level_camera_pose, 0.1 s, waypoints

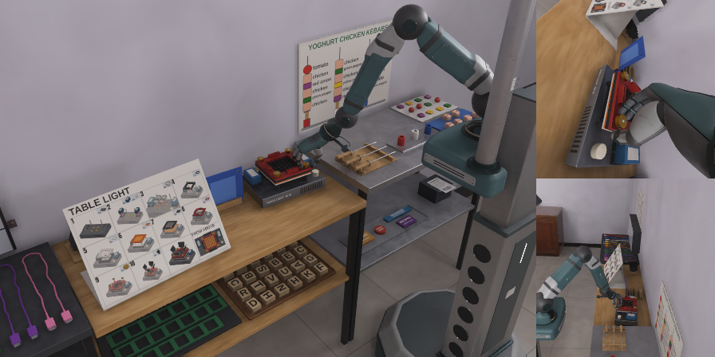R 112 914 1516, -6 95 31, -100 -4 -9, 31, tips 15 23 125, 24 68 125, 6 69 125. Base. Camera 1033, -2 54 84, 100 3 0
R528729629494595531400496491031t500500500i500500500m500500500 B500500500

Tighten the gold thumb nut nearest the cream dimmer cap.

R528730628495595531401498490030i501498500m500500501
